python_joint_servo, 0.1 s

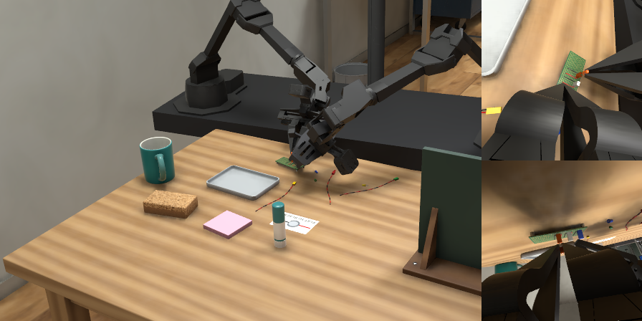R joints 71 39 81 -64 62 110, 391 -16 35, 82 -6 -57, 9 100 1, 4. L joints 38 47 61 42 68 108, 431 13 25, -28 -58 -77, -96 17 22, 0. Camera 1861 679 791, -78 -45 -43, -47 88 -7
right.servo_j([1.233, 0.688, 1.416, -1.116, 1.077, 1.919])
right.gripper.move(0.004)
left.servo_j([0.671, 0.817, 1.061, 0.741, 1.194, 1.877])
left.gripper.move(0.000)

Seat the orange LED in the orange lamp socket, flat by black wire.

right.servo_j([1.229, 0.687, 1.416, -1.104, 1.066, 1.913])
right.gripper.move(0.000)
left.servo_j([0.671, 0.815, 1.059, 0.739, 1.196, 1.879])
